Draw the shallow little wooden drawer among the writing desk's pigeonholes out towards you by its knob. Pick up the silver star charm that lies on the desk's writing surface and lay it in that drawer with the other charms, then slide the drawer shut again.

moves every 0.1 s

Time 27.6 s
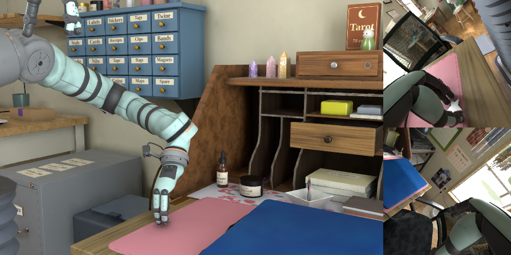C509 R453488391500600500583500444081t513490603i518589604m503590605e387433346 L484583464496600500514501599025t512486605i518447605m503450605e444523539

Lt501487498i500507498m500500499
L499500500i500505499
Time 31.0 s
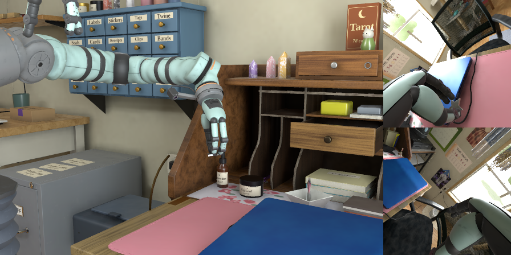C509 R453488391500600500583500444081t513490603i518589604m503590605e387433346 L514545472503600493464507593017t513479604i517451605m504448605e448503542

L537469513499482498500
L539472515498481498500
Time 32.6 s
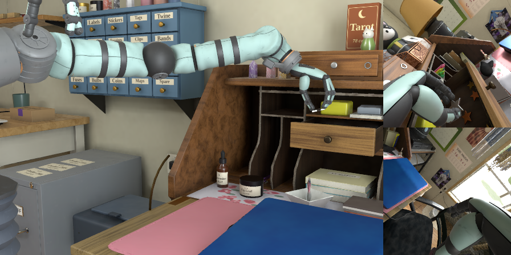C509 R453488391500600500583500444081t513490603i518589604m503590605e387433346 L579526505519598493407520530017t513479604i517451605m504448605e477497513

hold
hold
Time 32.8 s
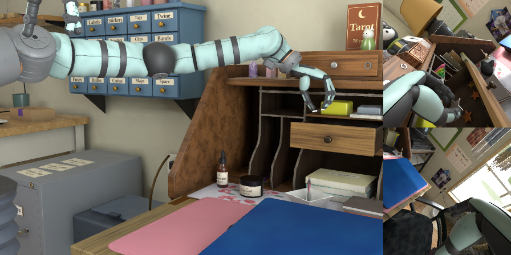C509 R453488392500600500583500444081t513490603i518589604m503590605e387433346 L579526505519598493407520531017t513479604i517451605m504448605e477497513

hold
hold
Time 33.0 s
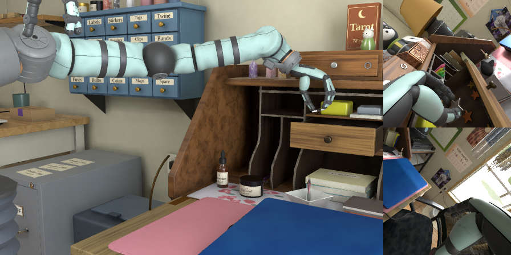C509 R453488392500600500583500444081t513490603i518589604m503590605e387433346 L579526505519598494407520531017t513479604i517451605m504448605e477497513

hold
hold
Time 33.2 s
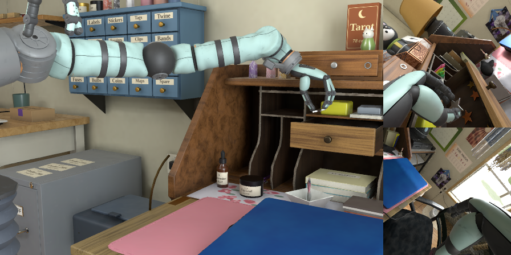C509 R453488391500600500583500444081t513490603i518589604m503590605e387433346 L579526505519598494407520531017t513479604i517451605m504448605e477497513

L497498499
hold
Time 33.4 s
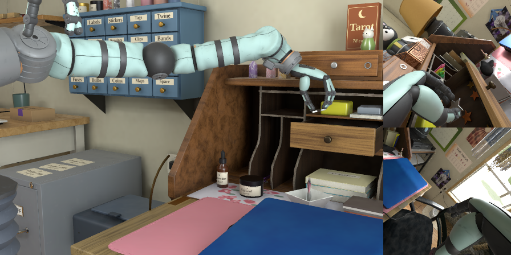C509 R453488391500600500583500444081t513490603i518589604m503590605e387433346 L579526505519598494407520531017t513479604i517451605m504448605e477498513

hold
L500502500500497501500
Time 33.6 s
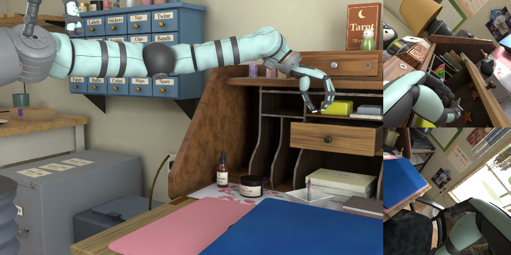C509 R453488392500600500583500444081t513490603i518589604m503590605e387433346 L579526505519598494407520530017t513479604i517451605m504448605e477498513

L502507499500495502500
L504514498501492502500
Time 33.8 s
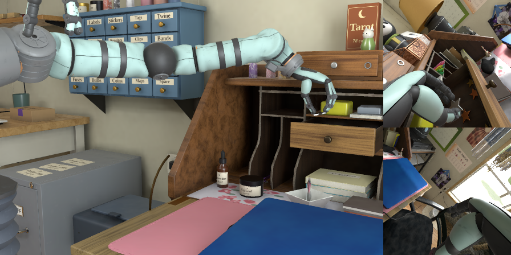C509 R453488392500600500583500444081t513490603i518589604m503590605e387433346 L580528505518598494406519527017t513479604i517451605m504448605e478498511

L505522498501491502500
L502527498501493501500
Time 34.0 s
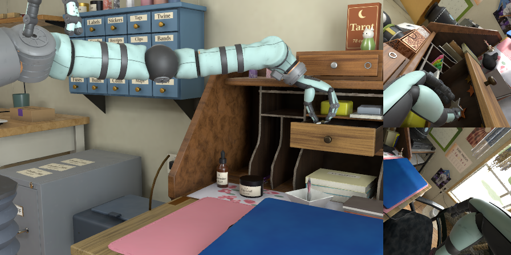C509 R453488391500600500583500444081t513490603i518589604m503590605e387433346 L581534505516599496404517520017t513479604i517451605m504448605e479499509

L500527499
R498498500 L498522500500499500500
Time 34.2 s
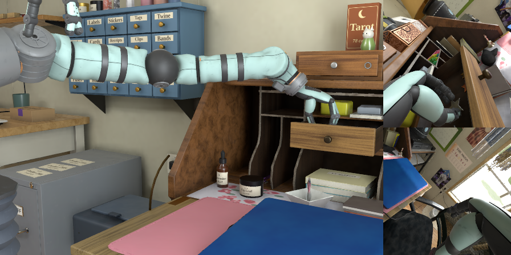C509 R453488391500600500583500444081t513490603i518589604m503590605e387433346 L582542505516599497403516518017t513479604i517451605m504448605e479502508

L497516500
L497510499
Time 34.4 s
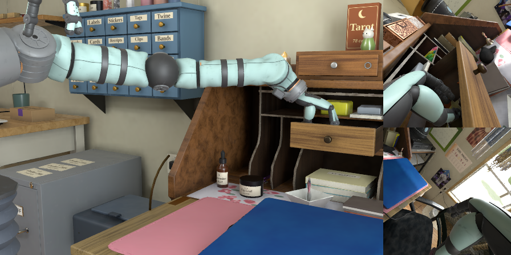C509 R453488392500600500583500444081t513490603i518589604m503590605e387433346 L582545505516599497403516517017t513479604i517451605m504448605e479504507

L497507499
L497503500
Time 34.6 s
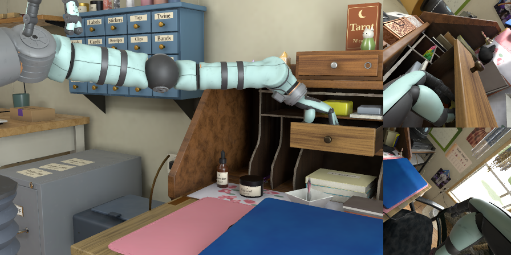C509 R453488391500600500583500444081t513490603i518589604m503590605e387433346 L582546505516599497403517517017t513479604i517450605m504448605e479505506

hold
hold
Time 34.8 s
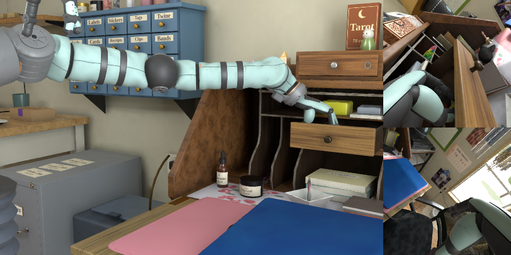C509 R453488391500600500583500444081t513490603i518589604m503590605e387433346 L582546505516599497403517517017t513478604i517450605m504448605e480505506

hold
L498499499t501493499i500504499m500502499
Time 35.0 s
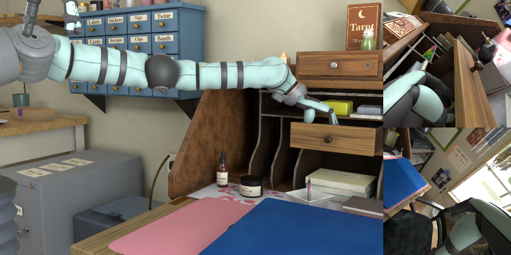C509 R453488391500600500583500444081t513490603i518589604m503590605e387433346 L582546505516599497403516517017t513478604i517450605m504448605e480505506

L498498499t500498500i500498500m500497500
Lt500503501i500490501m500492500
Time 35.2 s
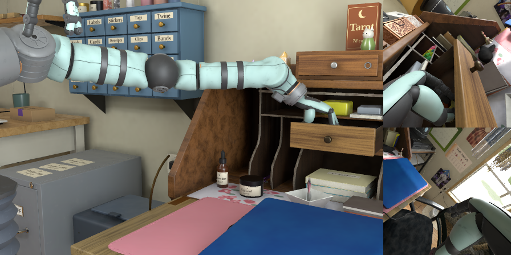C509 R453488391500600500583500444081t513490603i518589604m503590605e387433346 L582546505516599497403516517017t513478604i518449605m504447605e480505506

L498496500t500505500i500488500m500490500
L498490500t500507500i500488500
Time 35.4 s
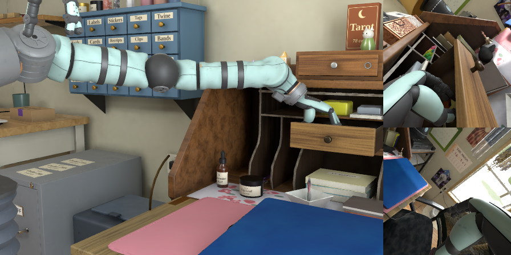C509 R453488391500600500583500444081t513490603i518589604m503590605e387433346 L582546505516599497403516517028t512481604i518441605m504440605e480505506

L497481499502500499500i500495500
L496470498506501498500t500502500
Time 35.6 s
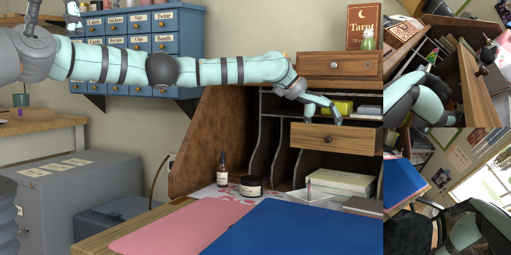C509 R453488391500600500583500444081t513490603i518589604m503590605e387433346 L582541505517599500403516518034t512484604i518437605m504438605e479504508

L496462497509503498500
L494463491511506498500
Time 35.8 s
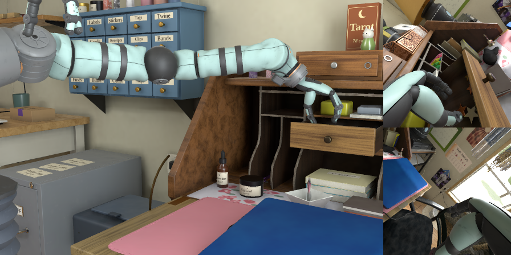C509 R453488392500600500583500444081t513490603i518589604m503590605e387433346 L582533504518598507404516522034t512484604i518437605m504438605e479500510

L492469484514508498500
L490481478514509499500
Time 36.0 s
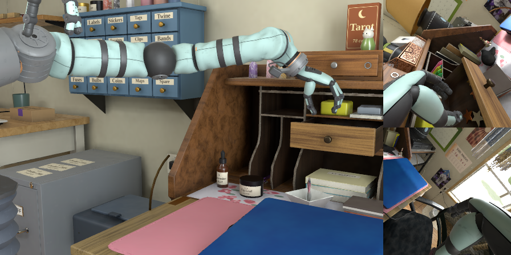C509 R453488391500600500583500444081t513490603i518589604m503590605e387433346 L580527500520597517406515530034t512484604i518438605m504438605e478498511

L489492472513511500500
L488498470513512500500e502497499
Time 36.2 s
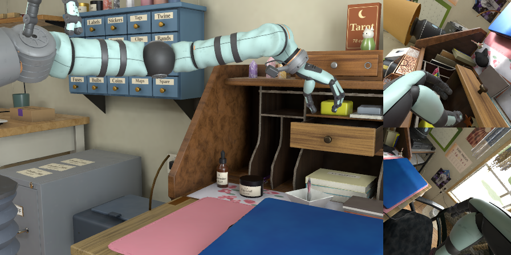C509 R453488391500600500583500444081t513490603i518589604m503590605e387433346 L578527494522594525409511540034t512484604i518438605m504438605e477497512

L487499470513511500500
L488501473514510499500
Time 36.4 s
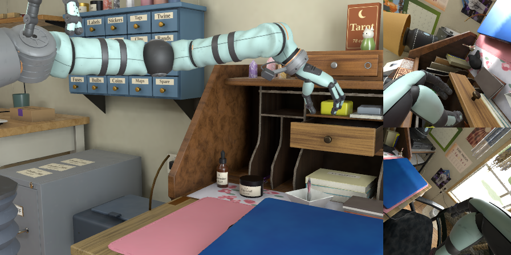C509 R453488391500600500583500444081t513490603i518589604m503590605e387433346 L576527488524591533412506548034t512484604i518438605m504438605e477496513

L490505476515509498500
L492510482515506496500
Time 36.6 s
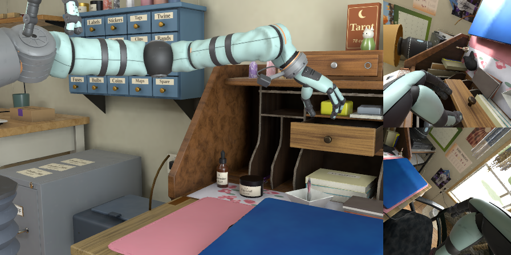C509 R453488391500600500583500444081t513490603i518589604m503590605e387433346 L574528484527588540415503553034t512484604i518438605m504438605e478497512

L495514487515503494500
L497517492515502492500
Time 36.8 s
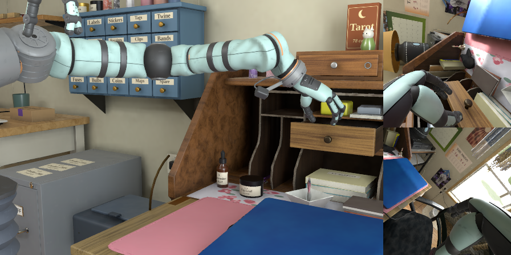C509 R453488391500600500583500444081t513490603i518589604m503590605e387433346 L574533481534579551417500555034t512484604i518438605m504438605e478498511

L498518495514501490500
L499518498514500490500
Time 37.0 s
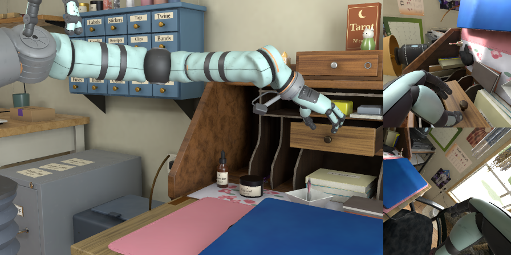C509 R453488391500600500583500444081t513490603i518589604m503590605e387433346 L574537481540570559417500556034t512484604i518438605m504438605e478501511

L500517500514500490500
L502515503513501491500
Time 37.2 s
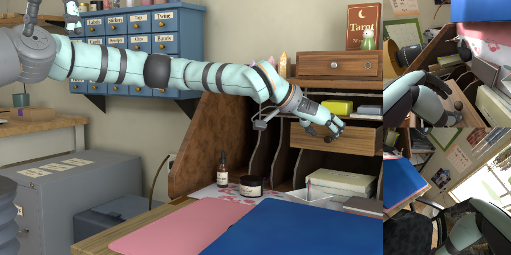C509 R453488391500600500583500444081t513490603i518589604m503590605e387433346 L575541481545560566417500556034t512484604i518438605m504438605e478504510

L505511507511500492500
L507506512509500494500
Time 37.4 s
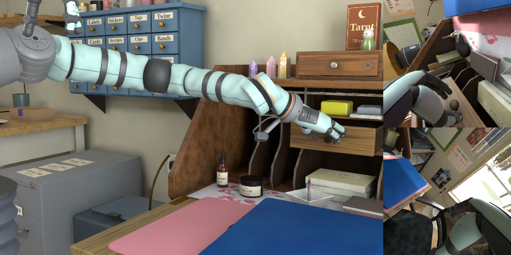C509 R453488391500600500583500444081t513490603i518589604m503590605e387433346 L577543483548553571417500556034t512484604i518438605m504438605e478507509

L509502515507500495500
L512500521504500497500
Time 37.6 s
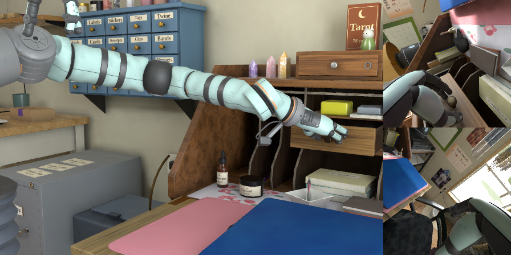C509 R453488391500600500583500444081t513490603i518589604m503590605e387433346 L578543486549549572417500556033t512484604i518438605m504438605e478508509

L516498527
L519498531
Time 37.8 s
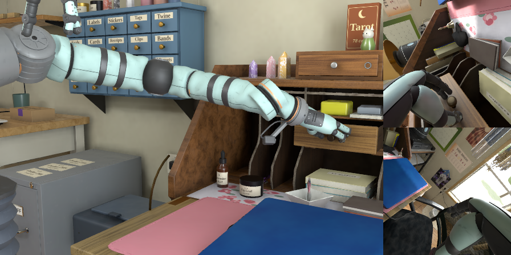C509 R453488391500600500583500444081t513490603i518589604m503590605e387433346 L583543492550547573418500557033t512484604i518438605m504438605e478508508

L520498533m499499501
L519498531
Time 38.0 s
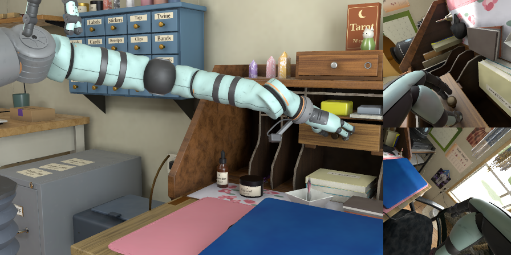C509 R453488391500600500583500444081t513490603i518589604m503590605e387433346 L588544499550547573417500557033t512484604i518438605m504438605e479507507

L517498528
L512498522
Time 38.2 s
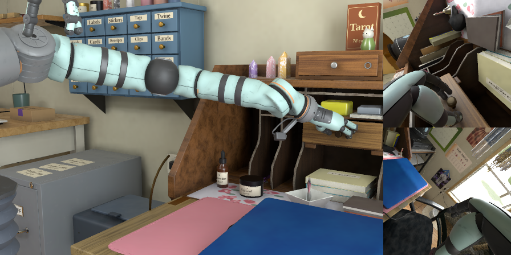C509 R453488391500600500583500444081t513490603i518589604m503590605e387433346 L591544505550547573418500557033t512484604i518438605m503438605e480507504

L508498516
L506498513
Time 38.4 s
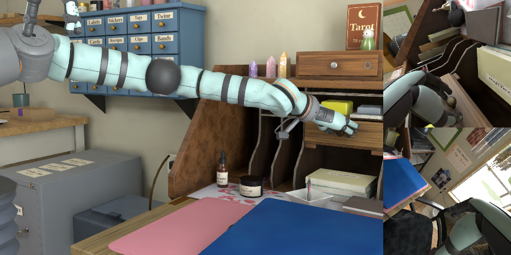C509 R453488391500600500583500444081t513490603i518589604m503590605e387433346 L593544507550547573418500557033t512484604i518438605m503438605e481507502

L505498511
L502498508m499498502
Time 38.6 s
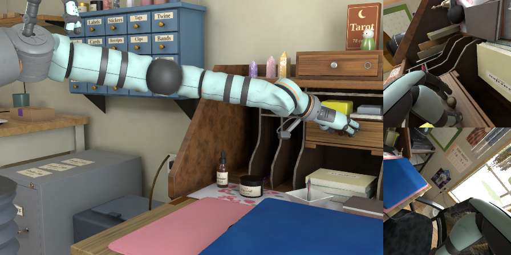C509 R453488391500600500583500444081t513490603i518589604m503590605e387433346 L594544509550547573418500557033t512484604i518438605m503439604e482507499

hold
hold
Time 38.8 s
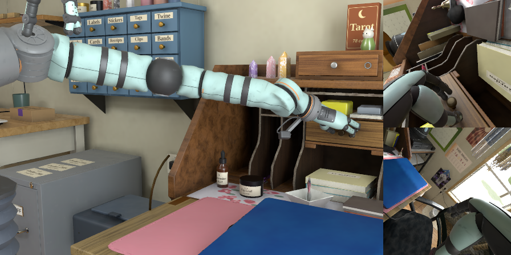C509 R453488391500600500583500444081t513490603i518589604m503590605e387433346 L594544509550547573418500557033t512484604i518438605m503440605e482508499

hold
L494496498t500502500i500497500m499493502
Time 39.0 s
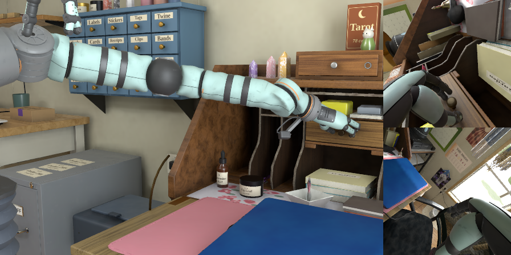C509 R453488391500600500583500444081t513490603i518589604m503590605e387433346 L594544509550547573418500557033t512484604i518438605m503439605e482508499

L488493491t500508501i500492500m499486502
L482488481497499501500t500513500i500487500m500483499
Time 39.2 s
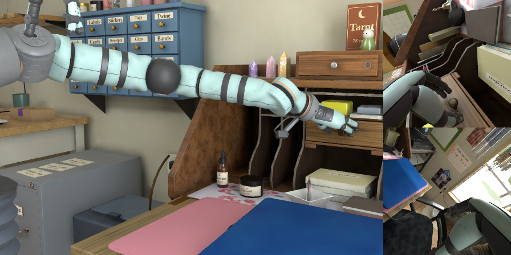C509 R453488392500600500583500444081t513490603i518589604m503590605e387433346 L592542506549548573417500556044t512488605i518433606m502430607e481507503

L475482475495500503500t500517500i500483500m501484499e493486522
L471477474491500506500t500518499i500482499m501485498
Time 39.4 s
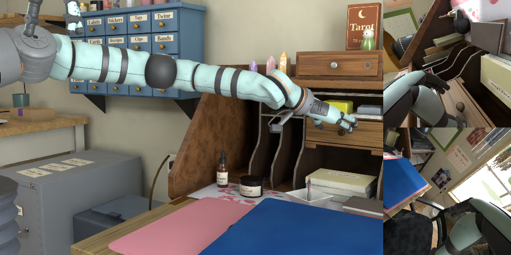C509 R453488392500600500583500444081t513490603i518589604m503590605e387433346 L588540502549551571417500556059t512495605i518425606m503422606e479504508

L471476476487500509500t501515498i500486498m501488499
L472476478486500510500
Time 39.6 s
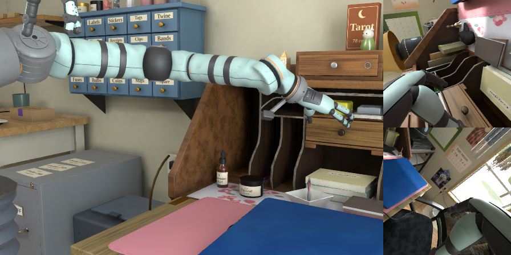C509 R453488391500600500583500444081t513490603i518589604m503590605e387433346 L581535496545560566417500556080t512506604i518414605m503414605e477499513

L475478481487500510500
L481483486490500507500t500502500i500499500m500499500
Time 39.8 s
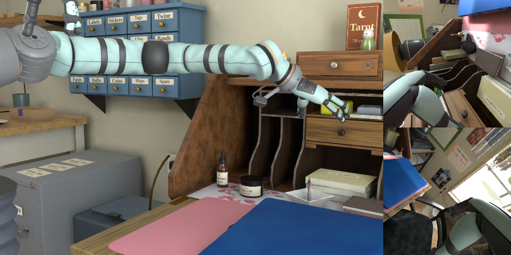C509 R453488391500600500583500444081t513490603i518589604m503590605e387433346 L575530491540570559417500556081t513510603i518411604m504410605e476496515

L487488490493500505500
L492492494
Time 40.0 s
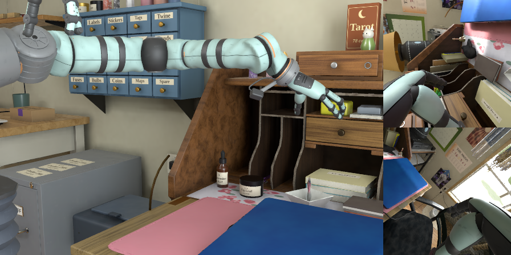C509 R453488392500600500583500444081t513490603i518589604m503590605e387433346 L573529489538573556417500556081t513511603i518410604m504410605e475494516

hold
hold
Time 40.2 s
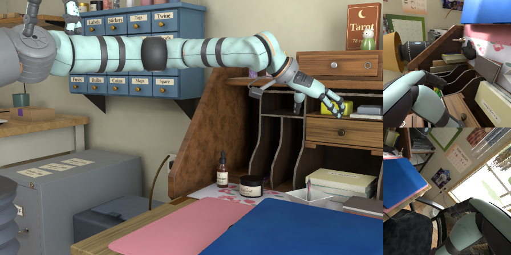C509 R453488391500600500583500444081t513490603i518589604m503590605e387433346 L573529489538574556417500556081t513511603i518411604m504410605e475493517

hold
hold
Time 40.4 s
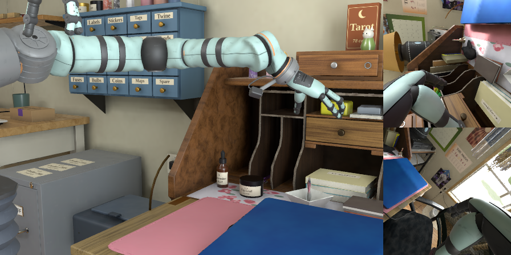C509 R453488391500600500583500444081t513490603i518589604m503590605e387433346 L573529489537574556417500556081t513510603i518411604m504410605e475493517

hold
L499497501
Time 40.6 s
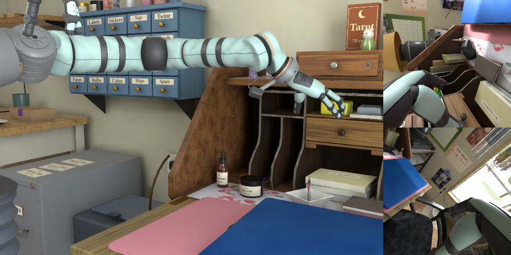C509 R453488391500600500583500444081t513490603i518589604m503590605e387433346 L573529489537574556417500556081t513510603i518411604m504410605e475493517

hold
hold
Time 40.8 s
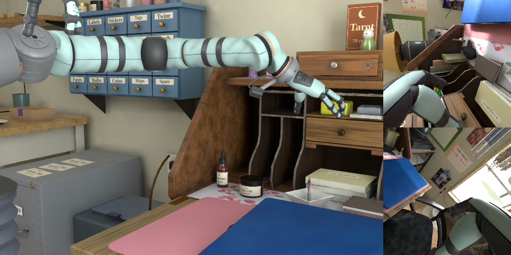C509 R453488391500600500583500444081t513490603i518589604m503590605e387433346 L573528489537574556417500556081t513510603i518411604m504410605e475493517

hold
hold
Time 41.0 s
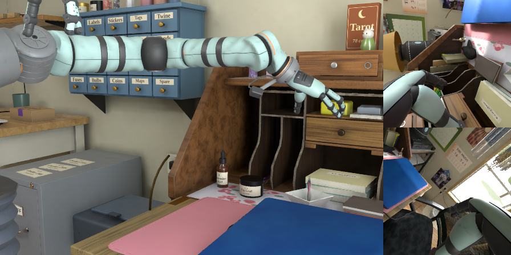C509 R453488391500600500583500444081t513490603i518589604m503590605e387433346 L573528489537574556417500556081t513510603i518411604m504410605e475493517

hold
hold
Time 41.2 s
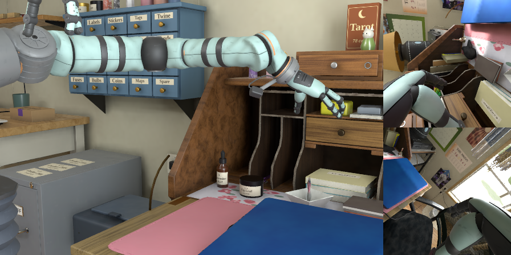C509 R453488391500600500583500444081t513490603i518589604m503590605e387433346 L573528489537574556417500556081t513510603i518411604m504410605e475493517

hold
hold
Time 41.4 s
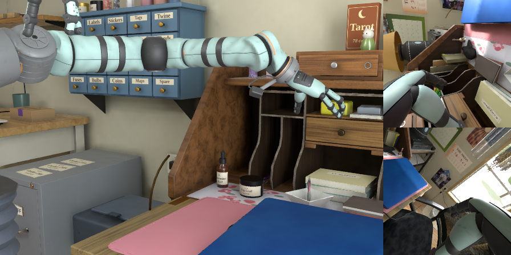C509 R453488391500600500583500444081t513490603i518589604m503590605e387433346 L573528489537574556417500556081t513510603i518411604m504410605e475493517

hold
hold
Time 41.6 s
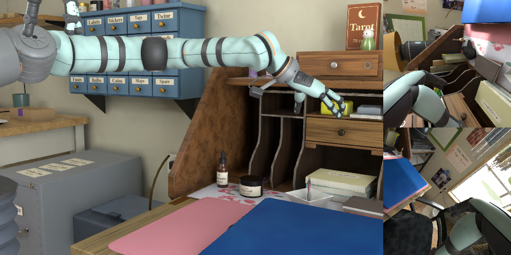C509 R453488391500600500583500444081t513490603i518589604m503590605e387433346 L573528489537574556417500556081t513510603i518411604m504410605e475493517

hold
hold
